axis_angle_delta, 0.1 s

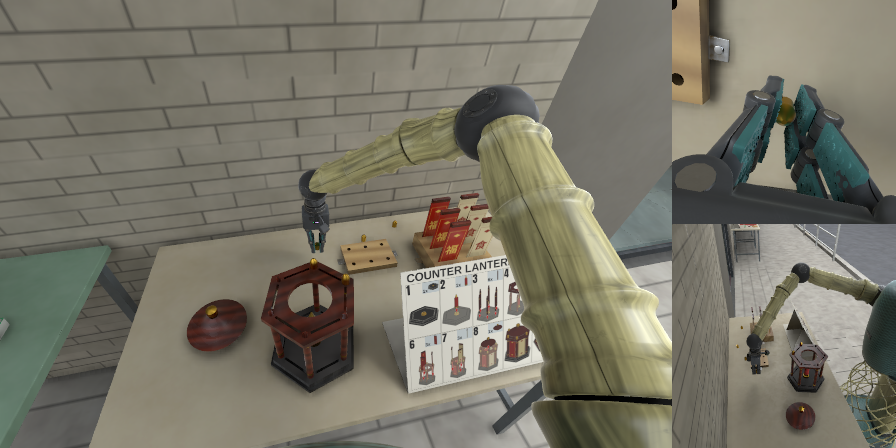R 839 21 76, 1 0 -100, -6 100 0, 14. Base. Head -3 40. Camera 135 -5 759, 76 -4 -65, -5 -100 0

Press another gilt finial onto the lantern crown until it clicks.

position: -2.7 0.9 4.1; rotation: -0.23 0.97 0.11 0.4; gripper: 0.0
base: 0.0 0.0 0.0
